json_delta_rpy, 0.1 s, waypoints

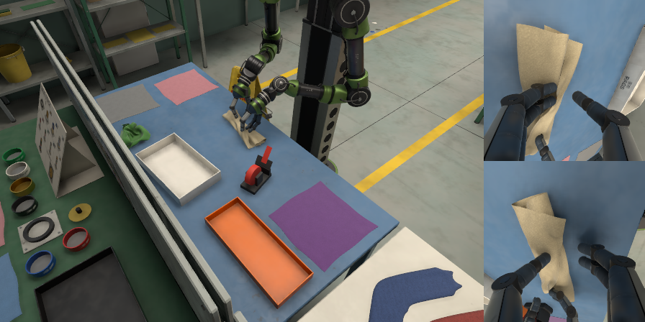R 370 -56 36, 21 23 -95, -98 9 -20, 41, tips 0 -30 145, 12 29 147, -12 29 146. L 429 59 54, 47 -10 -87, 88 6 47, 23, tips 0 21 146, 12 -19 147, -12 -19 146. Base. Camera 1062 915 944, -40 -57 -72, -80 60 -3

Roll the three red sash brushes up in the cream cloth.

{"right": {"position": {"x": -0.2, "y": 0.1, "z": -0.7}, "rotation": {"roll": 0.0, "pitch": 0.1, "yaw": 0.0}, "grip": 0.32, "thumb": {"thumb_x": 0.0, "thumb_y": 0.1, "thumb_z": 0.2}, "index": {"index_x": 0.0, "index_y": 0.2, "index_z": -0.3}, "middle": {"middle_x": 0.0, "middle_y": 0.3, "middle_z": 0.2}}, "left": {"position": {"x": 7.0, "y": 25.0, "z": -1.7}, "rotation": {"roll": 1.3, "pitch": 4.8, "yaw": -0.6}, "thumb": {"thumb_x": 0.0, "thumb_y": 0.1, "thumb_z": 0.0}, "index": {"index_x": 0.0, "index_y": -0.1, "index_z": 0.0}, "middle": {"middle_x": 0.0, "middle_y": 0.0, "middle_z": -0.1}}, "base": {"forward": 0.0, "left": -0.4, "turn_left": 0.0}}
